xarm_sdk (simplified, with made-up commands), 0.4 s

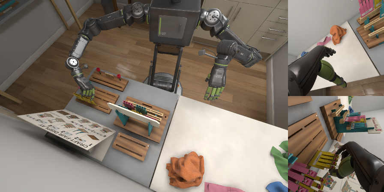R 570 -456 124, 63 -11 -76, 17 99 -1, 32, tips 15 14 124, 15 78 125, 7 44 65, -9 41 58, -21 40 52. L 435 249 235, 0 0 -100, -100 0 0, 96, tips 15 12 123, 21 -106 124, 4 -106 125, -13 -107 122, -28 -104 102. Base. Camera 870 13 876, -45 -13 -88, -21 98 -3
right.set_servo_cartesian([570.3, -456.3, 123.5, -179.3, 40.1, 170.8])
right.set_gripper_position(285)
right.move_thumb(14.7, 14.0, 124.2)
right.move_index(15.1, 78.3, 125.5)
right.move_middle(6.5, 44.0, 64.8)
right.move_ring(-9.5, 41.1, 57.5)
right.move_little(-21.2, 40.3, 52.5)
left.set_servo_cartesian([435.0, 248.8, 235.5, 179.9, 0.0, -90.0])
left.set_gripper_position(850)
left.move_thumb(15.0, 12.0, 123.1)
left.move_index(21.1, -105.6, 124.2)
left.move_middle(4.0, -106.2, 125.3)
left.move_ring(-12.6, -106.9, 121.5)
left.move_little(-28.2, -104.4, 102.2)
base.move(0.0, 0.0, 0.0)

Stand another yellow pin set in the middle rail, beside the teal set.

right.set_servo_cartesian([562.8, -406.0, 169.3, -182.2, 38.2, 170.2])
right.set_gripper_position(156)
right.move_thumb(15.2, 28.1, 122.3)
right.move_index(16.4, 64.7, 123.5)
right.move_middle(6.5, 45.0, 62.8)
right.move_ring(-10.5, 42.1, 56.5)
right.move_little(-20.9, 40.4, 52.3)
left.set_servo_cartesian([435.0, 248.7, 235.5, 179.9, 0.0, -90.0])
base.move(0.1, 0.2, 0.0)
